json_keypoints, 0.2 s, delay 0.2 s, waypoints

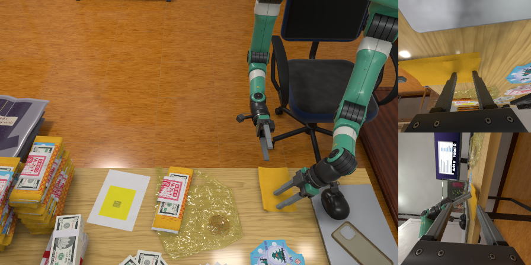R 400 60 40, 80 60 0, 0 0 -100, 58. L 534 172 18, 33 -45 -83, 81 59 0, 38. Base. Camera 1151 256 998, -54 -35 -76, -56 82 2
{"right": {"points": [303.8, -11.5, 40.4, 400.4, 60.1, 78.8, 400.0, 60.0, 0.8]}, "left": {"points": [494.0, 225.7, 117.8, 556.8, 188.8, 18.2, 510.4, 154.7, 18.2]}, "base": [0.0, 0.0, 0.000]}

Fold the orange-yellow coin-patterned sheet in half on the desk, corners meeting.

{"right": {"points": [312.5, 4.1, 5.1, 409.1, 76.0, 42.8, 408.6, 75.3, -35.2]}, "left": {"points": [488.0, 223.7, 108.6, 551.8, 185.5, 10.1, 505.5, 151.3, 10.2]}, "base": [0.1, -0.1, 0.000]}
